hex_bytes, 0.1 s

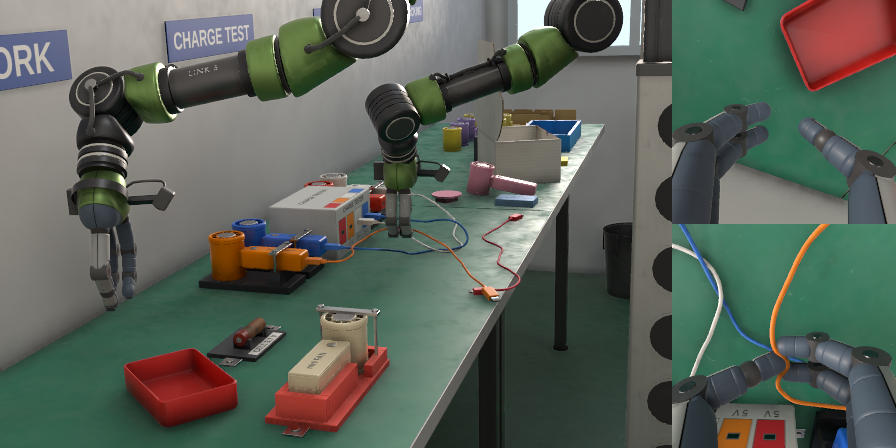R 97 416 1546, 0 100 -1, -21 -1 -98, 0, tips 0 -6 129, 12 3 131, -12 3 130. L -291 347 1086, 1 100 0, -1 0 -100, 24, tips 0 21 146, 12 -20 146, -12 -21 147. Base. Camera 1263, -1 24 97, 100 5 0

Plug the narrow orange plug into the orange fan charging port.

7FD7FC7FA800800800FF9800800800800800800800800800800800800800800800CE3800800800800800800800800800800800800
